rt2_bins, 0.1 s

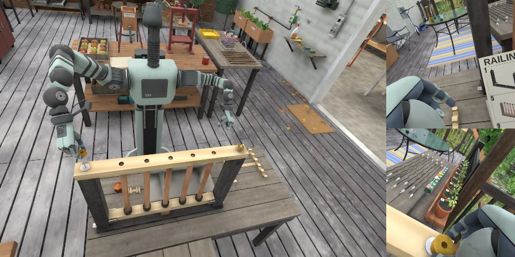R 596 -318 1198, 5 33 -94, 99 -16 0, 13, tips 13 21 104, 12 56 105, 5 37 53, -8 36 47. L 302 403 957, 21 -45 -87, -91 -42 0, 26, tips 13 -13 105, 13 -66 105, 5 -36 62, -8 -34 55. Base. Camera 1132 -148 1814, -67 29 -68, 26 95 15

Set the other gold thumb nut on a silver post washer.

0 132 128 126 128 128 128 255 128 128 128 128 128 128 128 128 128 128 128 128 128 128 128 128 128 128 173 128 128 128 128 128 128 128 128 128 128 128 128 128 128 128
